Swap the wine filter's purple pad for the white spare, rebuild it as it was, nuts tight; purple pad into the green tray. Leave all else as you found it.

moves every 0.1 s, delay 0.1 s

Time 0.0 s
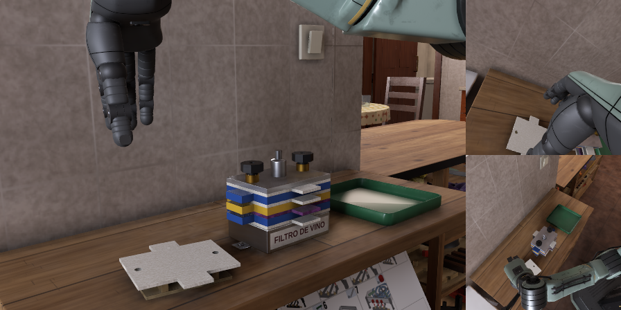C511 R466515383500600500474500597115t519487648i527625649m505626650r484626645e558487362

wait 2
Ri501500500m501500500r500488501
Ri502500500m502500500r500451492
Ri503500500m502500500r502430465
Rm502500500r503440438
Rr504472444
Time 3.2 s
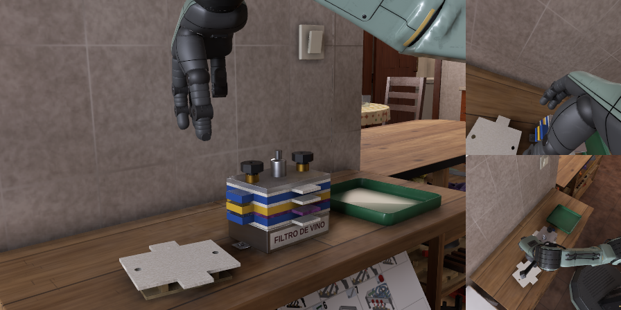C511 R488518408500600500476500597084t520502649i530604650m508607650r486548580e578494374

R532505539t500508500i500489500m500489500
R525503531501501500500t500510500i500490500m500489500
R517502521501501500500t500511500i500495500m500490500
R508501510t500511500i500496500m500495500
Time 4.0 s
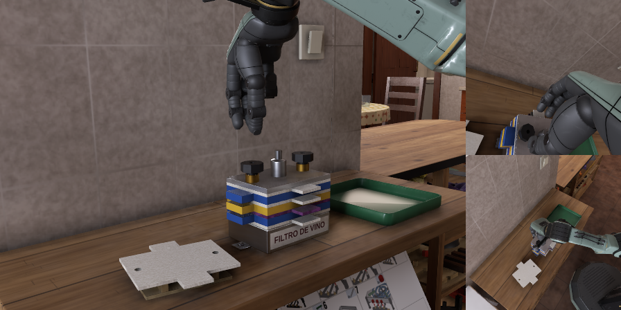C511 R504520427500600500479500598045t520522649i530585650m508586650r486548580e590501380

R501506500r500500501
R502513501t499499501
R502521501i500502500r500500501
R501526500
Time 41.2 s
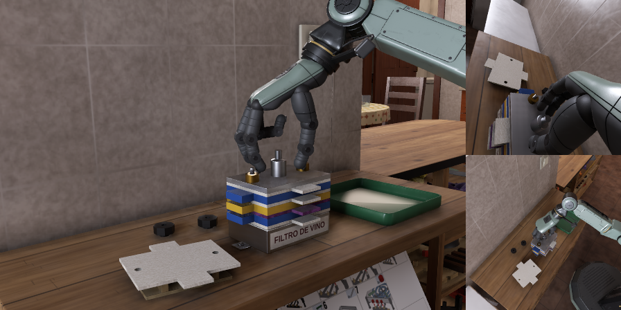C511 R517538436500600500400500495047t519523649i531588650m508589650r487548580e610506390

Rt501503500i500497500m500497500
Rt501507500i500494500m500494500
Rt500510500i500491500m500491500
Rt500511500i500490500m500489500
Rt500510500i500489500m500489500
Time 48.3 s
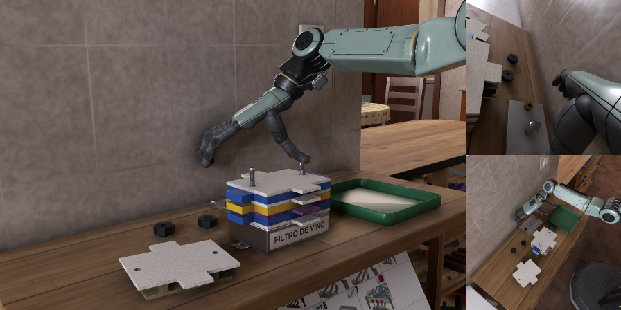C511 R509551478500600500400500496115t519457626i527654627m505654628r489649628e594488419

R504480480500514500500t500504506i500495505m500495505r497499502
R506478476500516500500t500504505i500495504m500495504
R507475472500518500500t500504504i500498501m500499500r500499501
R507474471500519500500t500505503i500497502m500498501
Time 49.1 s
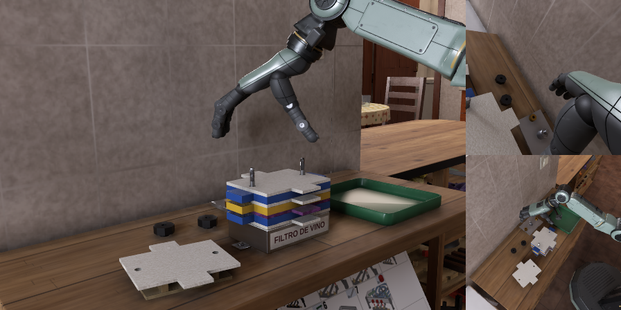C511 R512532458500600500409499542115t520466635i527645635m505646636r484647632e604502396

R506507470500518500500t500503502i500498502m500498501
R506510470500518500500t500506503i500496502m500497501
R507513471499518500500t500498498i500502499m500501500
R506517473499517499500
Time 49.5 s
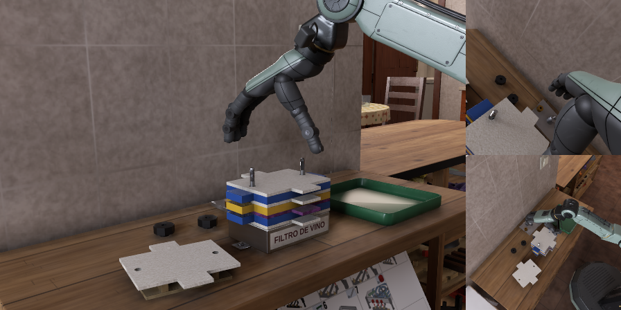C511 R514534444500600501426499567115t520471638i527642637m505644637r484647632e609507385

R504523481500511499500i500504498
R502528490500505500500
R501523497t501498499
R501515500
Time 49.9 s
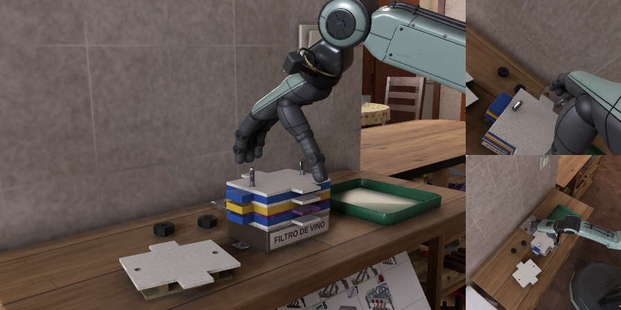C511 R516544436500600500439500579115t518467636i527645635m505646636r484647632e614508379

R500506500
R500501500500500500500
hold
hold
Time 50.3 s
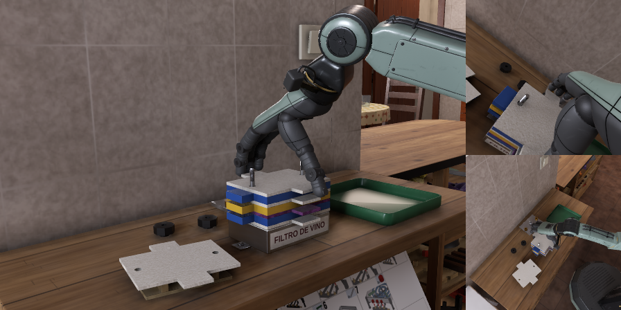C511 R516548435500600500439500579115t519467636i527645635m505646636r484647632e615509379

Rt501502501i500499502m500498502r500497502
Rt501505502i500495504m500495504r500494504
Rt501505503m500495504
Rt500505503i500493505m500494504r500495504
Rt500504503i500495504m500495504r500496503
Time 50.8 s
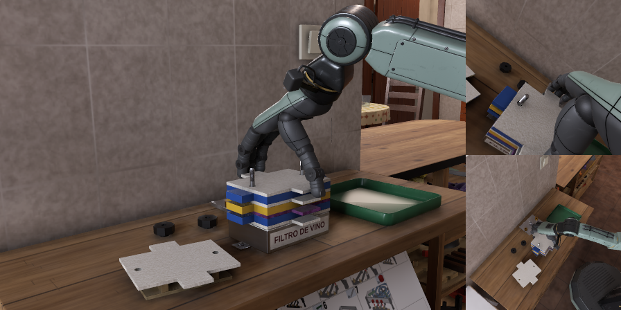C511 R516548436500600500439500579115t520471638i527641639m505641640r484641636e615509379

Ri500495503m500495503r500496503
Rt500504501i500496501m500499500r500495503
Rt500517506i500489503m500495500
R500499499t501530509i499483505m500492501
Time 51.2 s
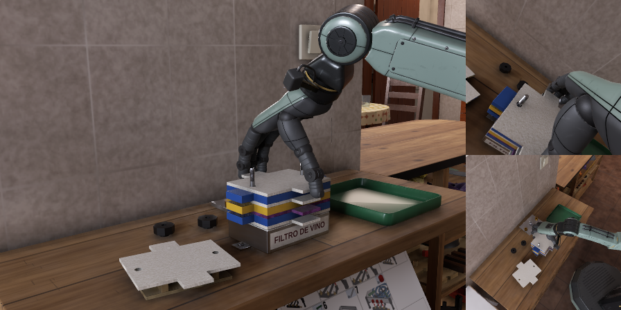C511 R516548436500600500439500579115t520474640i527638641m505638642r484635640e615509379

R500490500t501527508i499484505
R500481500t501527507i500482507m500489503r499498502
R500474500t501526507m500490503
R498471500t500524506i500482506
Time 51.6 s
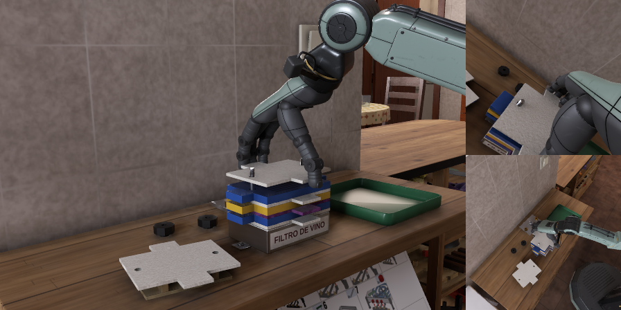C511 R516542435500600500439500579115t520476641i527638641m505638642r484634641e614508379

R490471502500502499500t500522506i499484505
R479474504500504499500t500519505i499486505m500492502
R464484506500506500500t500517505i499487505
R452496508500507500500t499515505i500488505m500493502
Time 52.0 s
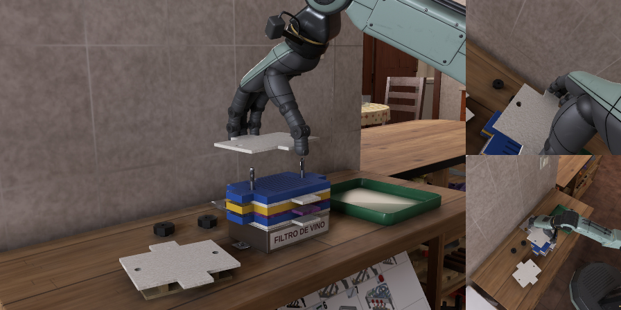C511 R510530437500600500442500582115t520476641i527638641m505638643r483633642e606506382

R448503508500508500500t499513504i500488505
R451508508500508500500t499512503i500489504m501493501
R457515507500506501500t499510502i500490503m501494501
R463521506501506501500t499508502i500491503
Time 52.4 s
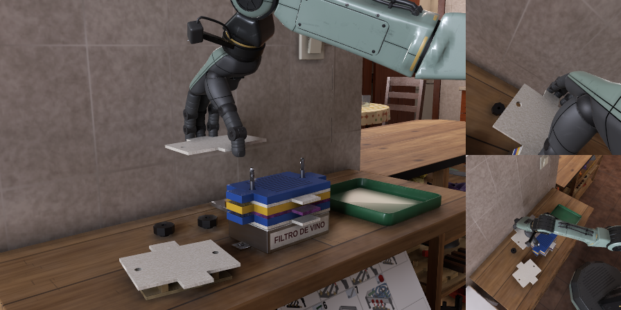C511 R488532441501600499452501588115t520476641i527639641m505638643r483633642e586496388

R472527505501505501500t498507502m500494502
R479532503501503501500t498509503i499488505m500492502
R488535502500502501500t498510503i499487505
R496534500
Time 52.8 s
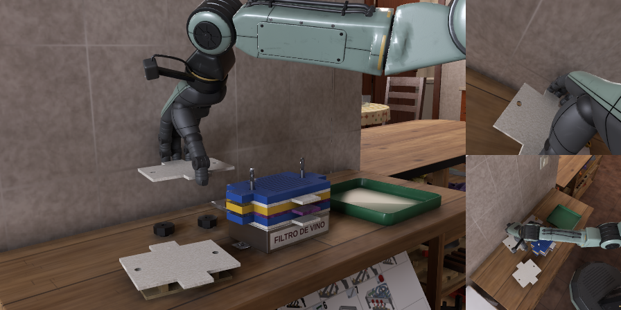C511 R476545444501600500458501591115t520476641i528639641m505639642r483633642e575488390

R501533500i500488504
R502531500
R501525500
R500518500
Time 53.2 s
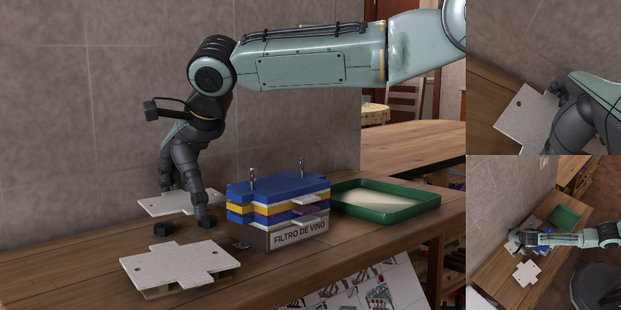C511 R476559444501600499458501591115t519476641i528638641m506638642r483633642e573486391

R500510500t500511504i499488505
R501503500
hold
Rt500512503i499489504
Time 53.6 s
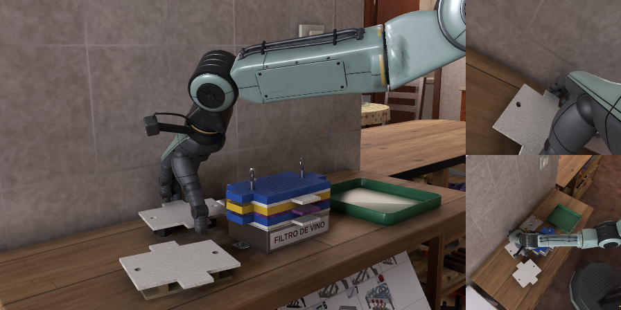C511 R476562444500600500458500591115t520475641i528638642m505638643r483633642e572486391

Rt500510503i499490504m500494502
R500503500t500509503
R500506501
R500507501t499508502i500490504m500494501
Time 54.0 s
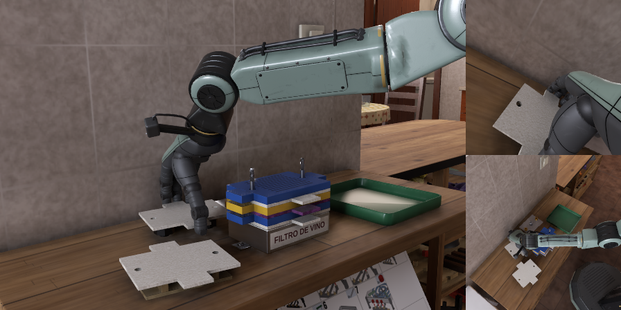C511 R476564444500600500458500591115t520476641i527638642m505638643r483633642e572485391

R500507500t498507502
R500504500i500492503m500495501
R500501500t498506501i500491503
hold
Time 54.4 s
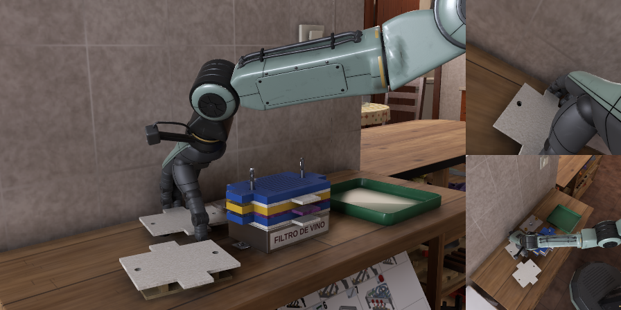C511 R476566444500600500458500591115t520476640i528639641m505639643r483633642e571485391

Rt499506502
Rt499508503i500490504m500494501
R500500500t498504502i500495502m500497501
Rt500501500i500501500m500501500
Rt499500500r500501500
Rt500500499i500501499m500501499r500501499
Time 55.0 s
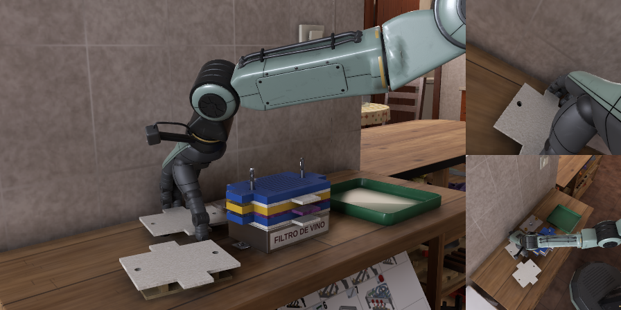C511 R476566444500600500458500591115t520476640i528640641m505640642r483633642e571485391

Rt502498499i500500499r500502499
Rt501498498i500501498m500501498r500502498
R500495500t498494497i500505496m500505495r500506496
R500488500t496492496i500506495m500506495r500508494
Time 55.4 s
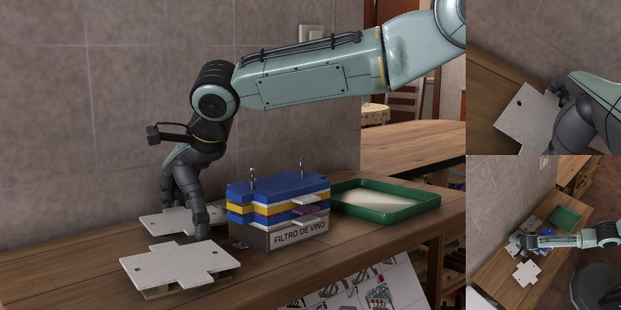C511 R476566444500600500458501591115t521473639i528641639m505641641r483635641e571485391

R500484500t499494497i500503497r501508493
R501483500m500501499r500508494
R501488500
hold
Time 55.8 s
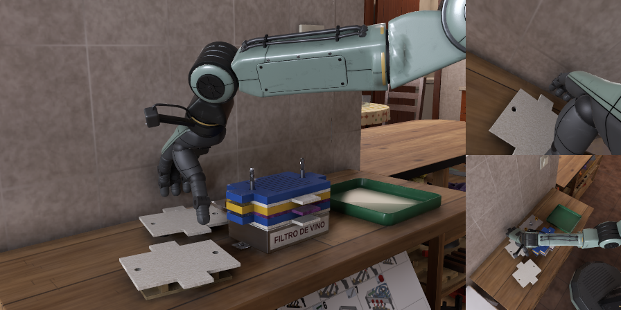C511 R476559444500600500458500591115t518467636i528645635m505646636r484645633e573486391

hold
hold
R500498500t501500500r500499500
R501490500t501504502i500497503m500496503r500496503
R502481500t501508505i500493506m500492506r500492506
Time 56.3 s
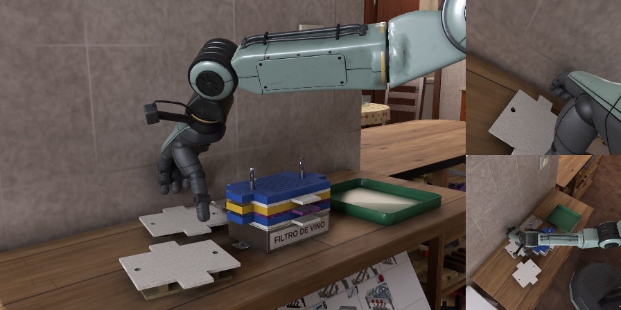C511 R476558444500600500458500591115t518467636i528645635m505646637r483646632e573487391

R505469499t501511506i500490507m500490507r500490508
R509461498500499500500t500511506i500489507m500489507r500489508
R516461498500497500500t500506504i500489507m500489507r500489507
R522464497500496500500t500503502i500489507m500489506r500489505
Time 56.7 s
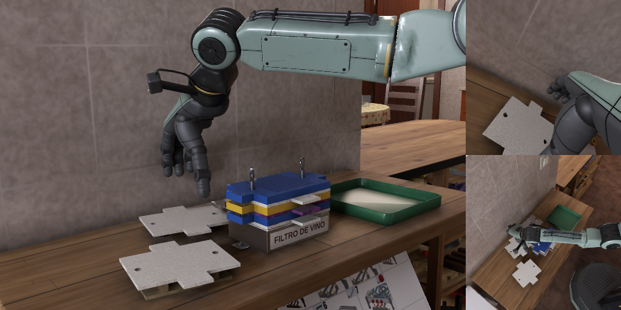C511 R479543443499600500457500590115t519479642i528634644m505634645r483634641e579491389

R529469496500495499500t500502501i500489505m500490503r500494503
R535473494500494499500t500505502i500495502m500495501r500495501
R541481493500494499500t500508504i500496501m500497500r500496501
R547495493499493499500t500508504
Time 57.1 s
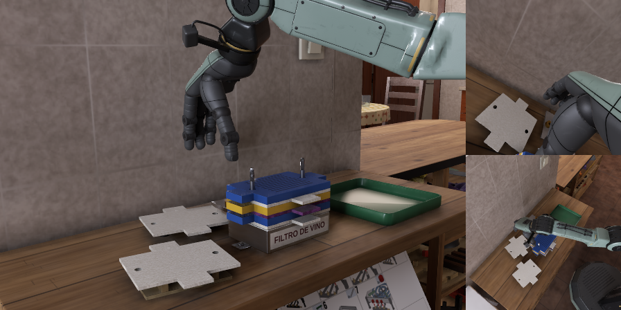C511 R490531441499600501451499587115t519482645i528623649m505623649r484626645e587497387

R549509493499492499500t500505501i499494502m500496501
R546520493500492499500t500498499i500499500m500499500
R537527494500494499500t500501500
R521530497t500507502i500499500m500499500
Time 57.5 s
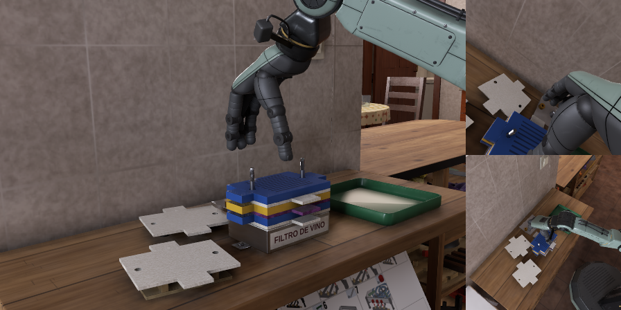C511 R510533437499600501441499581112t519489647i527619651m505620650r484623646e606506382

R508528499499499499500t501519505i500493502m500496501
R501520500t500501501i500501500m500501500
R500512500500500500500
Rt500491498
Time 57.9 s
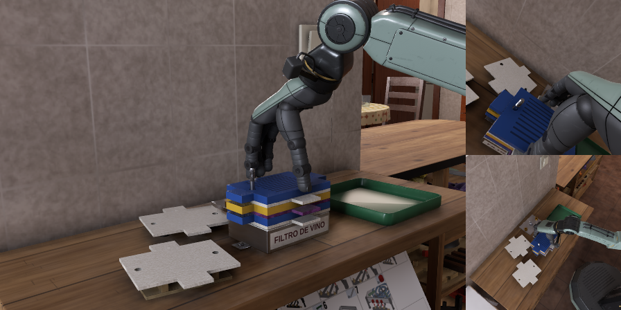C511 R516545436500600500439501579104t519496650i527618651m505620650r484623646e614508379

R501501499
Rt500499500
hold
Rt500504500i500497500m500497500r500498500
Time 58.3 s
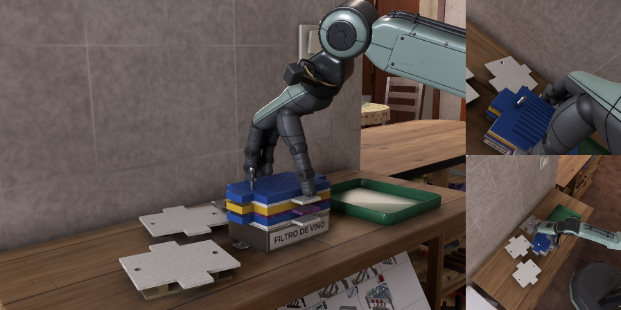C511 R516546436500600500439500579112t519490648i527621650m505622650r484623646e614509379

Rt500507500i500495500m500494500r500494500
Rt500510500i500495500r500491500
Ri500496500m500494500r500496500
Ri500496500m500495500r500496500
